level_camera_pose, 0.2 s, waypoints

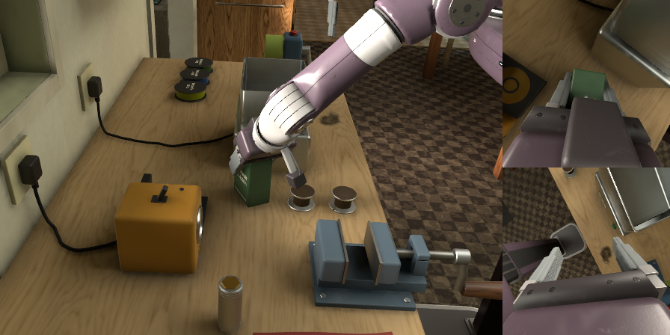R 242 301 1068, -2 93 -37, -94 11 32, 94. L 18 490 806, -26 79 56, 91 0 42, 51. Camera 556, 2 53 85, 100 -4 0
R561575517498593463406511532094 L504622452474579556591500542051

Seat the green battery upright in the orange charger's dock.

R560575517498593463406511532094 L504617451473579555590500544042
